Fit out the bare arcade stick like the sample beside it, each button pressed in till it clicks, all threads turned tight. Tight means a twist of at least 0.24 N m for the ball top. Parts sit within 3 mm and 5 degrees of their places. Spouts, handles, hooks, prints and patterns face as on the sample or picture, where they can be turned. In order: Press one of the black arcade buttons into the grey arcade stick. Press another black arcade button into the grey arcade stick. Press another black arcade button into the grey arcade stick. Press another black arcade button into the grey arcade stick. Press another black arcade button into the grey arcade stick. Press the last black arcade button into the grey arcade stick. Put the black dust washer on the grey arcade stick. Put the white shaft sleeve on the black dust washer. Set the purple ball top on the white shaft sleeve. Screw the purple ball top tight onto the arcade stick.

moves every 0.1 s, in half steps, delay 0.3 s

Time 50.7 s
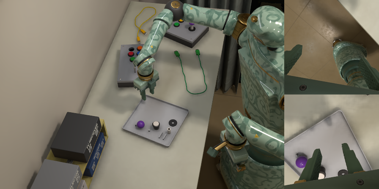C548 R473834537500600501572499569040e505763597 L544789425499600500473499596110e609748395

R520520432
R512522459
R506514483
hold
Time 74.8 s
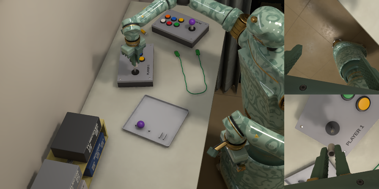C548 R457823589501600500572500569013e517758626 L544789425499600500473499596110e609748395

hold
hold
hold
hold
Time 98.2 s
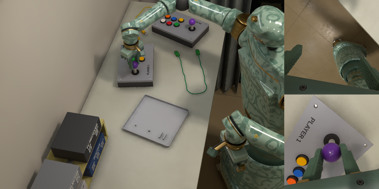C548 R455832591501600501419501441033e516767628 L544789425499600500473499596110e609748395

R500498498498610502500
R500498498498608502500
R500498498498604502500
R500498498498592502500e500502502
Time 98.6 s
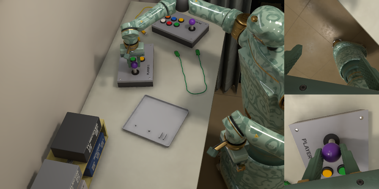C548 R456832591501600501402501520033e516770628 L544789425499600500473499596110e609748395

R500498498500556502500
hold
hold
hold
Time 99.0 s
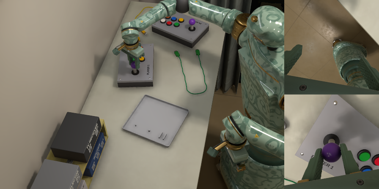C548 R456832591501600501433500574033e516770628 L544789425499600500473499596110e609748395

R500498498500458502513
R500498498500416502500
R500498498500396502500
R500500500500392502500
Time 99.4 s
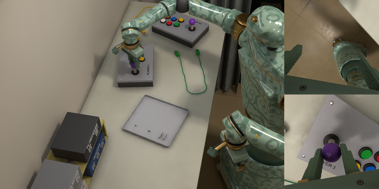C548 R456832591501600501426500567038e516770629 L544789425499600500473499596110e609748395

R500500502500390500500
R500500502500390500500
R500498500500392502500
R502498500500390502500
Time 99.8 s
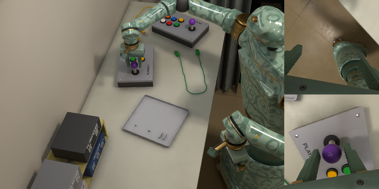C548 R455832591501600500400501492046e516769628 L544789425499600500473499596110e609748395

R502498500500390500500
R500498500500392500500
R500500500500392502500e500486498
R502500500500390502500
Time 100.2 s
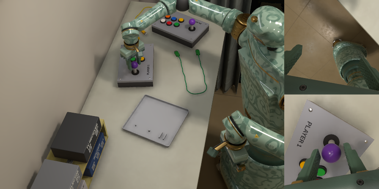C548 R456832591501600500439500421046e516768628 L544789425499600500473499596110e609748395

R502498500502390500500
R502498500502392500500
R500498500500392500500
R500498500500390500500
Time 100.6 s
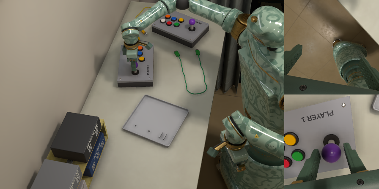C548 R455832591500600501518500402046e516765628 L544789425499600500473499596110e609748395

R500498500500390502500
R502500500500392500500
R502500502500392500500
R502498500500390500500
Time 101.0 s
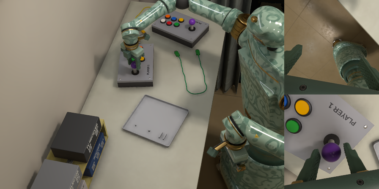C548 R455832591500600501585500447046e516764627 L544789425499600500473499596110e609748395

R502498500500390500500
R500498500500392500500
R500500500500396500500
R502500500500412500477e499490496
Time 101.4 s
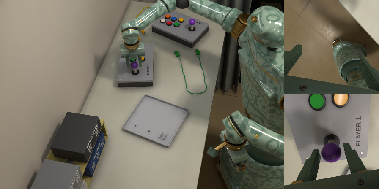C548 R456832591500600500596500527046e516763627 L544789425499600500473499596110e609748395

R502500500500484500500
R500498500500558500500
R500498500500596500500
R500498500500606500500
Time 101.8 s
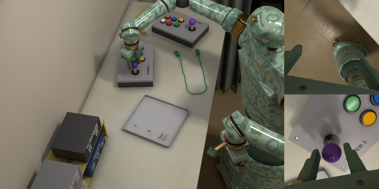C548 R456832591500600500570500571046e516762627 L544789425499600500473499596110e609748395

R502498500500608500500
R500500500500610500500
R500500500500610500500
R502500500500610500500
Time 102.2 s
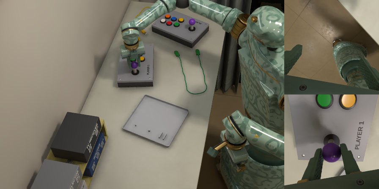C548 R455832591501600501600499502033e516763627 L544789425499600500473499596110e609748395

R502498500500610500500
R502498500500610500500
R502498500500610500500e500502500
R502498500498608500500
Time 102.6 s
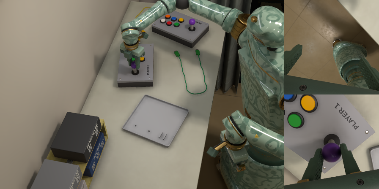C548 R455832591500600501568500427033e516765627 L544789425499600500473499596110e609748395

R502498498498608500500
R502498498498610500500
R502498498498610500500
R502498498498610500500
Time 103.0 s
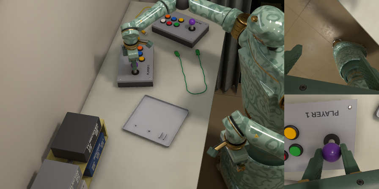C548 R455832591500600501492501400033e516766628 L544789425499600500473499596110e609748395

R502498498498610500500
R502498498498608500500e502500502
R502498498498608500500
R502498498498610500500
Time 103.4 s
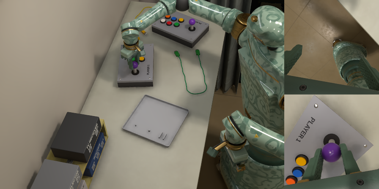C548 R455832591500600501427501432033e516768628 L544789425499600500473499596110e609748395

R500498498498610500500
R500498498498608500500
R500498498498604502500
R500498498498592502500
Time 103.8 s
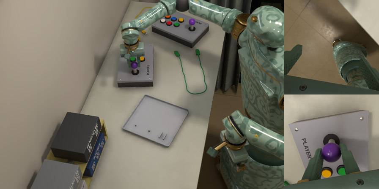C548 R456832591501600501402501518033e516769628 L544789425499600500473499596110e609748395

R500498498498556500500
hold
R500498498500502502500
hold
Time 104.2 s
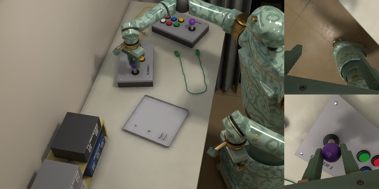C548 R456832591501600501430500571033e516771629 L544789425499600500473499596110e609748395

hold
R500498498500458502513
R500498498500416502500
R500498498500396500500
R500500500500392500500
